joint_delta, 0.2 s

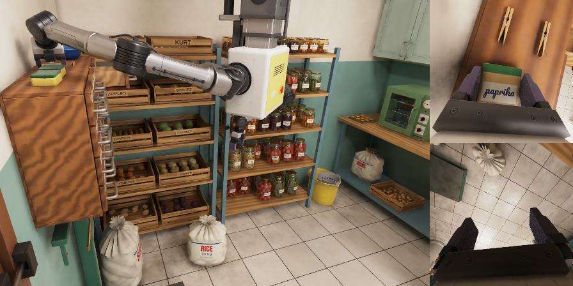R joints -18 60 -32 113 35 -60 -133, 238 -377 989, 7 2 -100, -9 -100 -2, 94. L joints 125 61 -117 58 -53 71 -41, 623 544 1587, 53 -36 -77, -56 -83 0, 68. Torso joints 675. Base. Camera -426 1221 1755, 42 -81 -40, -88 -47 3

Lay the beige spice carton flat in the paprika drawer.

L533491493523469493578494
